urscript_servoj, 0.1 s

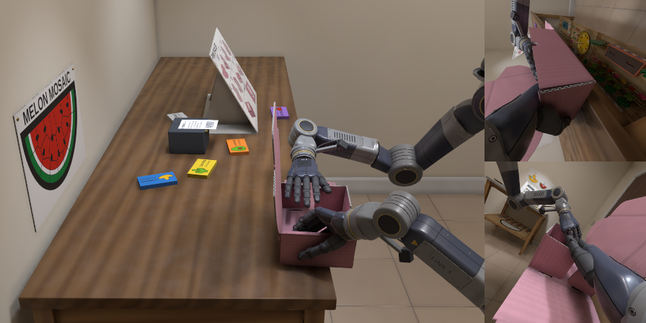R joints 29 45 -32 66 91 -93 -70, 527 -99 789, -3 52 -85, 11 85 52, 27, tips 53 105 73, 27 144 96, 4 150 106, -17 145 97, -40 123 85. L joints 45 42 -61 103 50 -63 -74, 567 109 809, 76 6 -65, -4 100 5, 4, tips 12 -39 123, 19 -57 125, 5 -59 124, -13 -59 122, -27 -58 110. Torso joints 415. Base. Camera 680 1062 1464, 1 -91 -42, -100 -1 -1
servoj([0.5009, 0.7849, -0.5498, 1.1490, 1.5803, -1.6151, -1.2167]) # right
rq_move(183) # right
set_thumb([0.053, 0.105, 0.073]) # right
set_index([0.027, 0.144, 0.096]) # right
set_middle([0.004, 0.150, 0.106]) # right
set_ring([-0.017, 0.145, 0.097]) # right
set_little([-0.040, 0.123, 0.085]) # right
servoj([0.7771, 0.7339, -1.0715, 1.7929, 0.8797, -1.0908, -1.2942]) # left
rq_move(244) # left
set_thumb([0.012, -0.039, 0.123]) # left
set_index([0.019, -0.057, 0.125]) # left
set_middle([0.005, -0.059, 0.124]) # left
set_ring([-0.013, -0.059, 0.122]) # left
set_little([-0.027, -0.058, 0.110]) # left
set_torso([0.415])
set_base([0.000, 0.000, 0.0000])

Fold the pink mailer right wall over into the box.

servoj([0.4974, 0.7808, -0.5527, 1.1374, 1.5755, -1.6137, -1.2268]) # right
rq_move(182) # right
set_thumb([0.054, 0.104, 0.075]) # right
set_index([0.027, 0.143, 0.097]) # right
set_middle([0.004, 0.153, 0.102]) # right
set_ring([-0.018, 0.145, 0.098]) # right
set_little([-0.040, 0.124, 0.084]) # right
servoj([0.7970, 0.7114, -1.0777, 1.7916, 0.8776, -1.0592, -1.3351]) # left
rq_move(254) # left
set_thumb([0.013, -0.046, 0.121]) # left
set_index([0.020, -0.053, 0.124]) # left
set_middle([0.005, -0.057, 0.124]) # left
set_ring([-0.013, -0.058, 0.122]) # left
set_little([-0.027, -0.057, 0.110]) # left
set_base([0.000, 0.000, 0.0002])
